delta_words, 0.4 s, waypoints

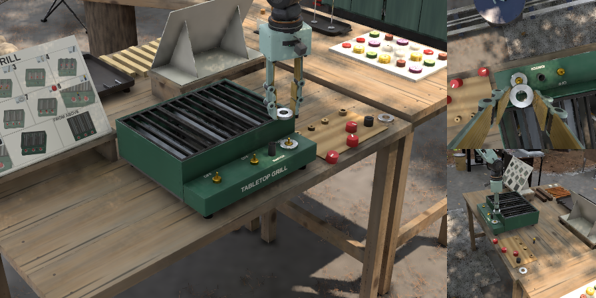R 155 836 1626, 1 100 2, -94 2 -35, 52. Base. Camera 1043, -1 51 86, 100 2 0

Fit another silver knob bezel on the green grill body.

R left 72 down 30 near 84 tipnear 1 tipleft 1 close 10 B500500500
